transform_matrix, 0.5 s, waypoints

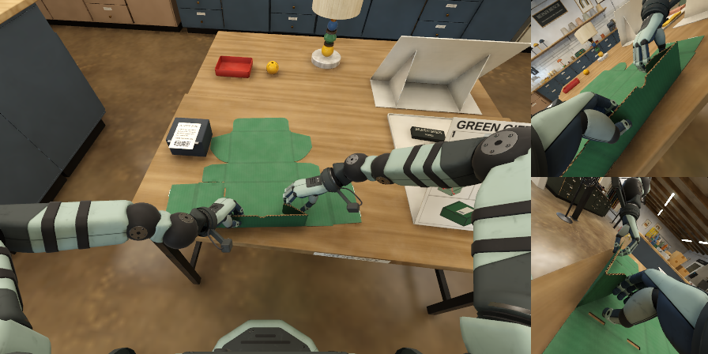R 469 -87 36, -14 24 -96, 8 97 23, 26, tips 13 20 105, 17 58 105, 3 59 106, -11 59 102. L 422 75 46, 2 -32 -95, -95 28 -12, 0, tips 18 -37 102, 20 -47 104, 4 -43 105, -10 -39 101. Base. Head 0 54. Camera 124 1 663, 58 0 -81, 0 -100 0
right matrix: -0.988 0.076 -0.136 0.469 0.042 0.970 0.238 -0.087 0.150 0.230 -0.962 0.036; gripper: 0.026; thumb: 0.013 0.020 0.105; index: 0.017 0.058 0.105; middle: 0.003 0.059 0.106; ring: -0.011 0.059 0.102
left matrix: -0.307 -0.951 0.024 0.422 -0.905 0.284 -0.316 0.075 0.294 -0.119 -0.948 0.046; gripper: 0.000; thumb: 0.018 -0.037 0.102; index: 0.020 -0.047 0.104; middle: 0.004 -0.043 0.105; ring: -0.010 -0.039 0.101
base: 0.000 0.000 0.000
head: 0.000 0.947

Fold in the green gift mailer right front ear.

right matrix: -0.993 0.069 -0.099 0.472 0.040 0.963 0.265 -0.093 0.113 0.259 -0.959 0.051; index: 0.018 0.059 0.106
left matrix: -0.306 -0.952 0.006 0.419 -0.908 0.290 -0.302 0.075 0.286 -0.098 -0.953 0.034; thumb: 0.018 -0.064 0.085; index: 0.016 -0.029 0.095; middle: 0.004 -0.033 0.099; ring: -0.009 -0.037 0.099
